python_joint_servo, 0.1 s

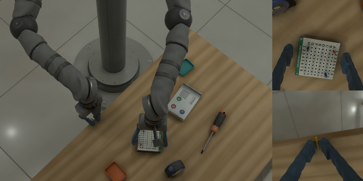R joints 69 18 -73 66 -145 103 150, 649 -96 18, 7 6 -100, -68 73 0, 13. L joints 76 3 -73 29 -140 90 -10, 757 116 35, 18 -3 -98, -14 -99 0, 106. Camera 1211 -19 1460, -43 6 -90, 7 100 3
right.servo_j([1.196, 0.315, -1.270, 1.156, -2.533, 1.800, 2.611])
right.gripper.move(0.013)
left.servo_j([1.332, 0.055, -1.279, 0.499, -2.442, 1.569, -0.170])
left.gripper.move(0.106)

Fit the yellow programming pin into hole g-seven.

right.servo_j([1.064, 0.478, -1.158, 1.425, -2.552, 1.648, 2.720])
left.servo_j([1.324, 0.039, -1.276, 0.464, -2.438, 1.546, -0.178])
